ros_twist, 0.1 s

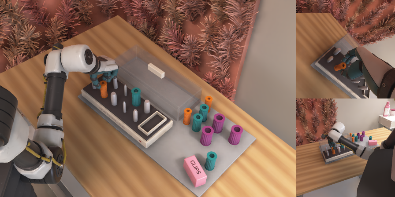R 488 -297 940, 0 0 -100, 86 -51 0, 27, tips 15 25 124, 24 67 125, 6 67 125, -10 43 56, -22 41 51. Base. Camera -393 -491 1875, 66 3 -75, 5 -100 1

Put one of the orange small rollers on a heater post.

twist: {linear: {x: -0.022, y: -0.171, z: 0.042}, angular: {x: 0.00, y: 0.00, z: -0.44}}
gripper: {position: 0.047}
thumb: {thumb_x: 0.000, thumb_y: 0.000, thumb_z: 0.000}
index: {index_x: 0.000, index_y: 0.000, index_z: 0.000}
middle: {middle_x: 0.000, middle_y: 0.000, middle_z: 0.000}
ring: {ring_x: 0.000, ring_y: -0.003, ring_z: 0.019}
little: {little_x: 0.005, little_y: -0.010, little_z: 0.018}
cmd_vel: {linear: {x: 0.000, y: 0.000}, angular: {z: 0.00}}
